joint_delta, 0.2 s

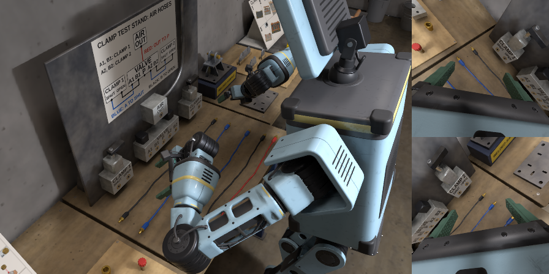R joints 85 49 -90 129 32 -97 -62, 456 -242 189, 61 -27 -74, -57 -80 -18, 110. L joints 59 48 -61 129 22 -105 -79, 455 266 185, 59 31 -75, 60 -79 15, 110. Torso joints 499. Base. Camera -71 878 1082, 38 -64 -67, -86 -51 1

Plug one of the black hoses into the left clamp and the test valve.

R500462500472551417521500 L525460477475526410521500 B500500500
